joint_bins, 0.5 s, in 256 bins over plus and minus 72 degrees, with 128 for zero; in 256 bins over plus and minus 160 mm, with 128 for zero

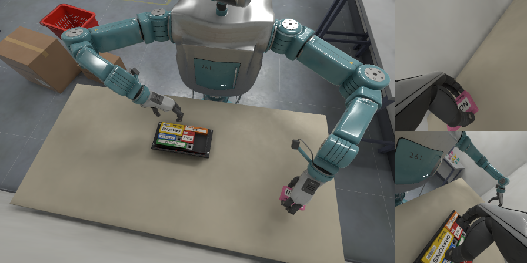R joints 111 58 -88 118 118 -64 -34, 422 -149 133, 2 1 -100, -1 100 1, 65, tips 15 6 125, 21 86 125, 4 87 125. L joints 101 57 -86 88 79 -58 17, 629 313 87, 0 0 -100, -96 29 0, 46, tips 15 -17 124, 21 -78 126, 4 -78 125. Torso joints 224. Base. Camera 745 48 745, -41 -11 -91, -18 98 -4

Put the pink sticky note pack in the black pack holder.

129 158 124 141 134 122 111 174 128 128 128 128 128 128 128 128 128 137 116 121 153 100 100 203 83 128 128 128 128 128 128 128 128 128 128 128 128 128
